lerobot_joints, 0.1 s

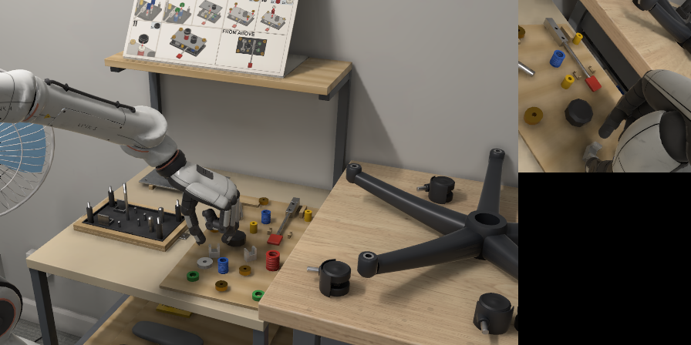R joints 13 -5 124 -54 48 61, 521 -191 59, -1 0 -100, 51 -86 0, 17, tips 22 40 176, 22 94 177, 9 62 104, -14 57 93, -30 56 84. Torso joints 342. Base. Camera -494 -786 785, 81 39 -44, 43 -90 1
{"j1.pos": 13.0, "j2.pos": -4.8, "j3.pos": 124.2, "j4.pos": -54.0, "j5.pos": 48.3, "j6.pos": 60.9, "grip.pos": 12, "thumb_x.pos": 21.8, "thumb_y.pos": 39.8, "thumb_z.pos": 176.1, "index_x.pos": 22.1, "index_y.pos": 94.3, "index_z.pos": 177.5, "middle_x.pos": 9.2, "middle_y.pos": 61.9, "middle_z.pos": 104.1, "ring_x.pos": -14.4, "ring_y.pos": 57.0, "ring_z.pos": 93.0, "little_x.pos": -30.0, "little_y.pos": 55.6, "little_z.pos": 83.7, "t1.pos": 342.2, "forward.pos": 0.0, "left.pos": 0.0, "turn_left.pos": 0.0}

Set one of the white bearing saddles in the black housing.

{"j1.pos": 12.9, "j2.pos": -3.8, "j3.pos": 124.9, "j4.pos": -55.4, "j5.pos": 46.9, "j6.pos": 63.8, "grip.pos": 16, "thumb_x.pos": 21.0, "thumb_y.pos": 37.4, "thumb_z.pos": 176.5, "index_x.pos": 21.3, "index_y.pos": 95.7, "index_z.pos": 177.7, "middle_x.pos": 9.1, "middle_y.pos": 62.4, "middle_z.pos": 105.5, "ring_x.pos": -14.3, "ring_y.pos": 57.1, "ring_z.pos": 94.0, "little_x.pos": -29.5, "little_y.pos": 55.6, "little_z.pos": 84.4, "t1.pos": 342.2, "forward.pos": 0.0, "left.pos": -0.1, "turn_left.pos": 0.0}
